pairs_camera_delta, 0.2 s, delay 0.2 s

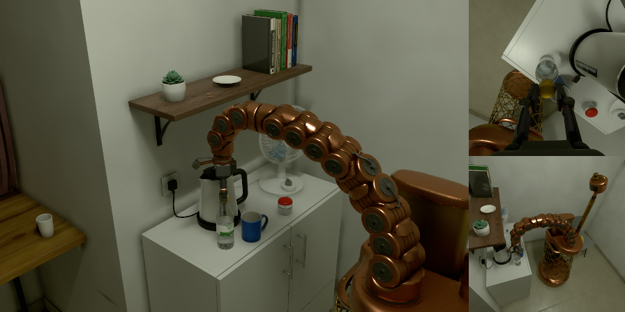R -38 136 1648, 2 90 43, -5 -42 90, 30. Camera 1042, -2 -91 -42

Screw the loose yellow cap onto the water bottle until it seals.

position x=-1 y=-13 z=-6 rotation rx=+0.2 ry=-0.2 rz=+0.0 grip=-30
